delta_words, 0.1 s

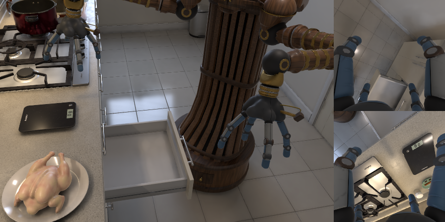R -386 667 1189, -15 99 -7, -90 -17 -41, 195, tips 0 -110 179, 146 0 158, 0 109 179, -146 0 158. L 310 714 702, -13 91 -39, 2 -39 -92, 195, tips 0 110 179, 110 0 179, 0 -110 179, -110 0 179. Camera 1760, 2 63 78, 100 -3 0

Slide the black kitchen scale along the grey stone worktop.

R left 3 down 7 near 20 ccw 9 tipleft 2t500500500i501500500r499500500 L left 1 near 1 tipaway 0m500500500
